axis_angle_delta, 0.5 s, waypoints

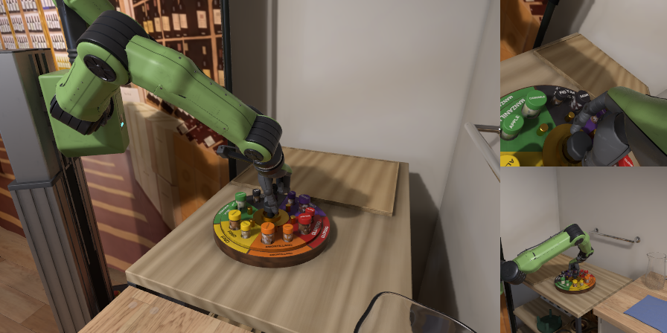R 507 -370 72, 0 0 -100, 56 83 0, 6, tips -1 32 124, 31 62 125, 6 45 70, -10 42 62. Base. Camera 341 -1008 444, 17 91 -38, 98 -19 -2

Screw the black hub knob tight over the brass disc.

position: 0.0 0.0 0.0; rotation: -0.49 -0.27 -0.83 0.2; gripper: 0.0; thumb: 2.0 0.6 -0.3; index: -1.3 -0.6 -0.3; middle: 0.0 0.0 -0.1; ring: 0.0 0.0 0.0
base: 0.0 0.0 0.0
